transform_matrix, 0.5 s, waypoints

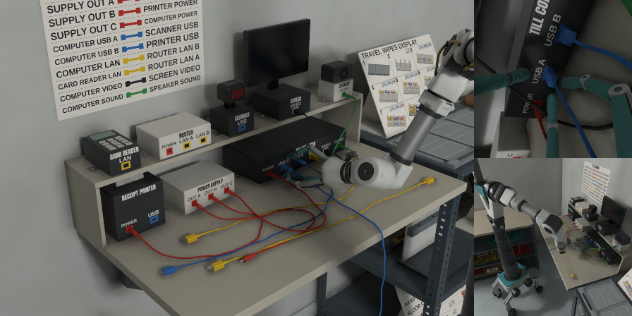R 531 -579 877, 87 -38 -32, -21 30 -93, 36, tips 0 -42 199, 15 10 201, -12 6 199. Base. Camera 107 860 1621, 35 -84 -42, -93 -38 -1
matrix: -0.454 -0.210 0.866 0.531 -0.873 0.302 -0.384 -0.579 -0.181 -0.930 -0.320 0.877; gripper: 0.036; thumb: 0.000 -0.042 0.199; index: 0.015 0.010 0.201; middle: -0.012 0.006 0.199
base: 0.000 0.000 0.000

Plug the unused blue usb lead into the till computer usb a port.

matrix: -0.453 -0.209 0.867 0.532 -0.873 0.303 -0.383 -0.579 -0.182 -0.930 -0.319 0.877; gripper: 0.034; thumb: 0.000 -0.041 0.199; index: 0.013 0.008 0.199; middle: -0.013 0.008 0.200
